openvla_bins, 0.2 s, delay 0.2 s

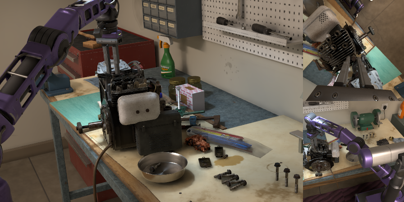R -133 -107 1582, 9 92 38, -91 -8 40, 21. Camera 663, -7 -94 -32

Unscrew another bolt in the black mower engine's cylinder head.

128 128 128 137 210 163 67
